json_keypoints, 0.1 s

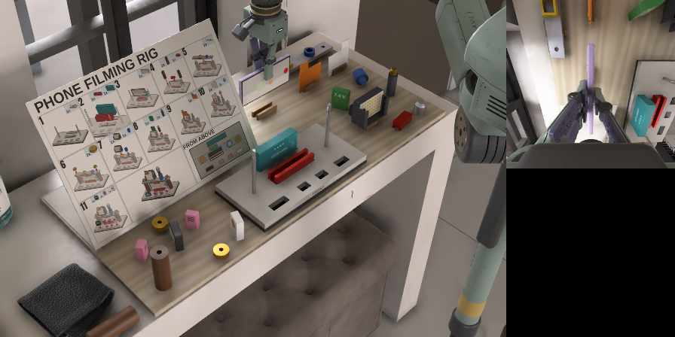R 736 80 132, 0 0 -100, -100 -3 0, 9. Base. Camera -235 953 1039, 56 -48 -68, -65 -76 0
{"arm": {"points": [736.2, 80.4, 251.8, 750.4, 80.8, 131.8, 721.9, 80.0, 131.8]}, "base": [0.0, 0.0, 0.000]}

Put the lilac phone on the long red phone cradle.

{"arm": {"points": [734.8, 81.9, 305.8, 747.3, 82.1, 185.8, 722.0, 81.4, 185.8]}, "base": [-0.1, 0.0, 0.000]}
